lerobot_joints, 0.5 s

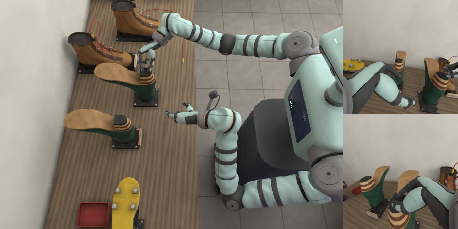R joints 54 35 2 79 93 -86 59, 651 -206 244, 1 79 -61, 100 -1 0, 4, tips 16 27 104, 15 53 105, 5 37 62. L joints 59 19 -30 120 52 -116 141, 529 -21 275, 35 -70 -62, -90 -44 0, 38, tips 12 -4 105, 13 -74 105, 5 -37 63. Torso joints 212. Camera 542 336 1052, 0 -39 -92, -100 -1 0
{"right_j1.pos": 54.3, "right_j2.pos": 35.4, "right_j3.pos": 1.7, "right_j4.pos": 78.9, "right_j5.pos": 93.3, "right_j6.pos": -86.5, "right_j7.pos": 58.8, "right_grip.pos": 6, "right_thumb_x.pos": 15.9, "right_thumb_y.pos": 27.4, "right_thumb_z.pos": 103.9, "right_index_x.pos": 14.7, "right_index_y.pos": 52.5, "right_index_z.pos": 105.2, "right_middle_x.pos": 5.2, "right_middle_y.pos": 36.6, "right_middle_z.pos": 62.4, "left_j1.pos": 59.1, "left_j2.pos": 18.8, "left_j3.pos": -29.9, "left_j4.pos": 119.5, "left_j5.pos": 52.2, "left_j6.pos": -115.5, "left_j7.pos": 141.3, "left_grip.pos": 48, "left_thumb_x.pos": 12.5, "left_thumb_y.pos": -4.4, "left_thumb_z.pos": 104.7, "left_index_x.pos": 12.7, "left_index_y.pos": -74.2, "left_index_z.pos": 105.4, "left_middle_x.pos": 5.2, "left_middle_y.pos": -36.5, "left_middle_z.pos": 62.5, "t1.pos": 211.8}

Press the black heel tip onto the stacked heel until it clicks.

{"right_j1.pos": 55.1, "right_j2.pos": 35.8, "right_j3.pos": 0.9, "right_j4.pos": 78.5, "right_j5.pos": 93.6, "right_j6.pos": -87.4, "right_j7.pos": 59.9, "right_grip.pos": 32, "right_thumb_x.pos": 7.7, "right_thumb_y.pos": 9.3, "right_thumb_z.pos": 104.4, "right_index_x.pos": 9.7, "right_index_y.pos": 67.9, "right_index_z.pos": 105.4, "right_middle_x.pos": 5.2, "right_middle_y.pos": 36.5, "right_middle_z.pos": 62.2, "left_j1.pos": 59.4, "left_j2.pos": 18.8, "left_j3.pos": -29.8, "left_j4.pos": 119.2, "left_j5.pos": 52.4, "left_j6.pos": -115.5, "left_j7.pos": 141.1, "left_grip.pos": 48, "left_thumb_x.pos": 12.6, "left_thumb_y.pos": -4.4, "left_thumb_z.pos": 104.7, "left_index_x.pos": 12.8, "left_index_y.pos": -74.4, "left_index_z.pos": 105.4, "left_middle_x.pos": 5.2, "left_middle_y.pos": -36.6, "left_middle_z.pos": 62.6, "t1.pos": 210.5}
